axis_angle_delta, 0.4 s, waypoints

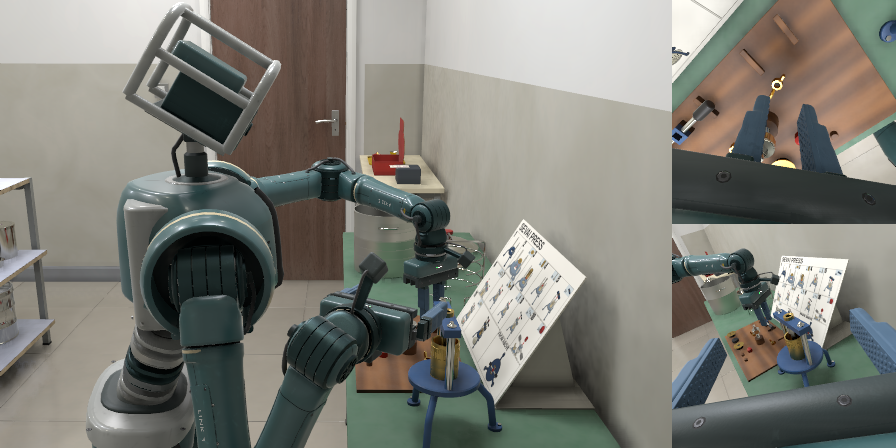R 301 -278 324, 60 79 -7, 80 -61 -3, 110. L 484 150 121, 4 -2 -100, -90 -44 -3, 26. Base. Camera 88 -1098 655, 15 96 -26, 99 -15 0

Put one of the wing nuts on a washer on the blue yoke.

right position: 0.0 0.0 0.0
left position: 0.2 1.5 -7.8; rotation: 0.50 0.75 -0.44 2.8
base: 0.0 0.0 0.0
